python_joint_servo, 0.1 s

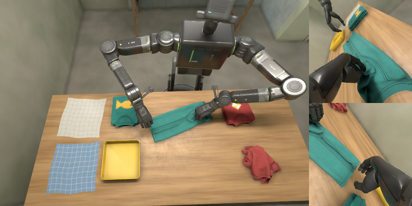R joints 85 80 -89 117 84 -46 1, 429 -302 103, 0 0 -100, 80 60 0, 35, tips 15 22 124, 21 72 125, 4 72 125, -12 72 122, -28 75 109. L joints 100 37 -122 128 45 -35 36, 345 34 38, 14 4 -99, -26 97 0, 0, tips 15 -54 119, 28 -55 125, 4 -50 123, -12 -50 122, -28 -52 110. Torso joints 267. Base. Camera 758 -221 1074, -42 -4 -91, -9 100 -1
right.servo_j([1.478, 1.401, -1.559, 2.050, 1.468, -0.811, 0.022])
right.gripper.move(0.035)
right.move_thumb(0.015, 0.022, 0.124)
right.move_index(0.021, 0.072, 0.125)
right.move_middle(0.004, 0.072, 0.125)
right.move_ring(-0.012, 0.072, 0.122)
right.move_little(-0.028, 0.075, 0.109)
left.servo_j([1.739, 0.642, -2.122, 2.236, 0.783, -0.609, 0.628])
left.gripper.move(0.000)
left.move_thumb(0.015, -0.054, 0.119)
left.move_index(0.028, -0.055, 0.125)
left.move_middle(0.004, -0.050, 0.123)
left.move_ring(-0.012, -0.050, 0.122)
left.move_little(-0.028, -0.052, 0.110)
torso.move(0.267)
base.move(0.000, 0.000, 0.000)

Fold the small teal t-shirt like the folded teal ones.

right.move_index(0.021, 0.073, 0.125)
right.move_ring(-0.013, 0.072, 0.122)
right.move_little(-0.028, 0.076, 0.109)
left.servo_j([1.771, 0.640, -2.118, 2.262, 0.773, -0.639, 0.660])
left.move_thumb(0.019, -0.071, 0.108)
left.move_index(0.020, -0.038, 0.117)
left.move_middle(0.005, -0.046, 0.121)
left.move_little(-0.028, -0.051, 0.110)
